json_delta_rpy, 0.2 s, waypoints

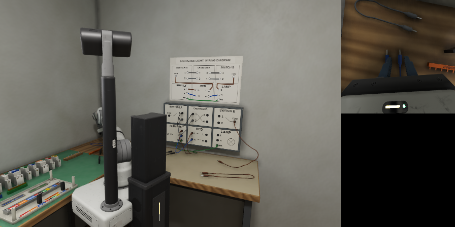R 673 -353 49, -33 -19 -92, -49 87 0, 32. Base. Camera -730 605 556, 61 -78 -16, -79 -62 2

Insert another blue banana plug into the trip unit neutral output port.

{"arm": {"position": {"x": 0.1, "y": -0.1, "z": -2.5}, "rotation": {"roll": -0.2, "pitch": -0.4, "yaw": 0.0}}, "base": {"forward": -0.1, "left": 0.0, "turn_left": 0.0}}
